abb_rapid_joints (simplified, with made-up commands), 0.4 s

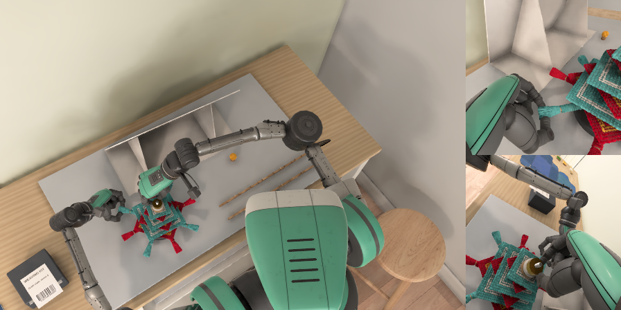R joints 116 11 -89 89 103 -58 -1, 464 166 977, 1 -2 -100, 20 98 -1, 3, tips 11 34 122, 16 61 124, 7 43 71, -10 40 63, -21 40 56. L joints 49 46 -20 81 96 -86 -16, 543 246 843, -37 -43 -82, -77 64 1, 6, tips 17 -30 108, 18 -57 110, 6 -45 63, -10 -43 55, -22 -42 51. Torso joints 168. Base. Camera -45 374 2261, 35 -33 -88, -57 -82 8
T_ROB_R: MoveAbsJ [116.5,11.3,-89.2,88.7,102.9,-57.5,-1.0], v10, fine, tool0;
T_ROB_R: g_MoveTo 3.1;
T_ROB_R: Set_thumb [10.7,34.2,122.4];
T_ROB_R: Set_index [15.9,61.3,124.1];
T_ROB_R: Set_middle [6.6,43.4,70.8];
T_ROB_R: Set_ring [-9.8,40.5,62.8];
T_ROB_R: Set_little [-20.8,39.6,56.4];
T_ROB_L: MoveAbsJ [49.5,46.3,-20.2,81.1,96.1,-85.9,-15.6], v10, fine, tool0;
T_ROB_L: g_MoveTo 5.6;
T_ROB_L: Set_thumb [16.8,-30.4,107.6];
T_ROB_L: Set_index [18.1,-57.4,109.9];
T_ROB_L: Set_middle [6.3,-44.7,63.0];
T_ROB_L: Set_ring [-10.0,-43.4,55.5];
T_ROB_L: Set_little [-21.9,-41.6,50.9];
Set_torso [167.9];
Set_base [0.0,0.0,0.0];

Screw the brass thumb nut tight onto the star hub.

T_ROB_R: MoveAbsJ [133.1,5.4,-100.4,98.1,84.1,-63.0,69.0], v200, fine, tool0;
T_ROB_R: g_MoveTo 0.0;
T_ROB_R: Set_thumb [16.9,52.1,116.6];
T_ROB_R: Set_index [18.5,42.4,117.1];
T_ROB_R: Set_middle [6.7,43.4,65.8];
T_ROB_R: Set_ring [-9.8,40.4,58.2];
T_ROB_R: Set_little [-20.8,39.4,53.5];
T_ROB_L: MoveAbsJ [49.4,46.4,-20.2,80.9,96.2,-85.9,-15.9], v10, fine, tool0;
T_ROB_L: g_MoveTo 0.0;
T_ROB_L: Set_thumb [15.5,-36.4,102.4];
T_ROB_L: Set_index [22.2,-40.3,99.4];
T_ROB_L: Set_ring [-10.2,-43.7,55.3];
T_ROB_L: Set_little [-21.3,-41.2,51.2];
Set_base [-0.1,0.0,0.0];
